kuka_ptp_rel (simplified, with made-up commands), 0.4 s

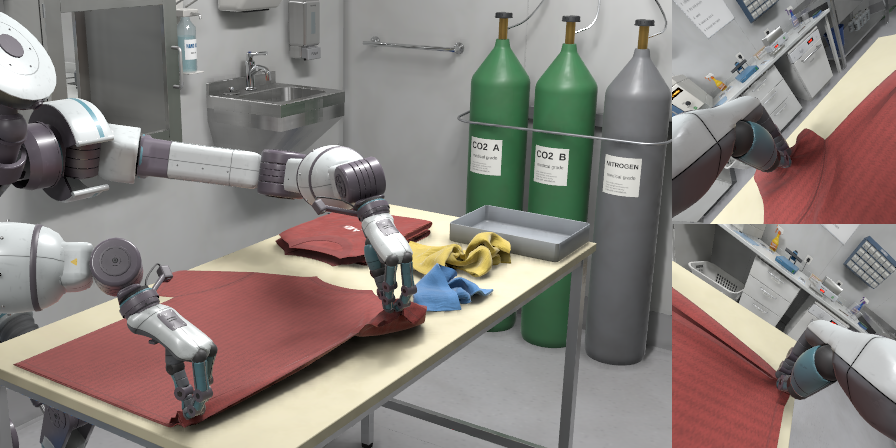R joints 126 40 -92 91 55 -59 55, 930 -130 41, 10 1 -99, 99 12 10, 0, tips 20 48 153, 29 62 155, 6 61 153. L joints 111 51 -64 82 68 -61 14, 948 336 84, 10 -2 -100, -96 26 -10, 0, tips 18 -47 155, 26 -61 154, 6 -64 154. Torso joints 272. Base. Camera 2039 -984 764, -65 70 -29, 73 68 0

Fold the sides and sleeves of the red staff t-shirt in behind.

R: PTP_REL {A1 -0.20, A2 2.16, A3 0.59, A4 4.24, A5 -4.21, A6 0.26, A7 3.40}
L: PTP_REL {A1 -0.08, A2 3.62, A3 1.10, A4 9.18, A5 -6.88, A6 -2.29, A7 12.45}
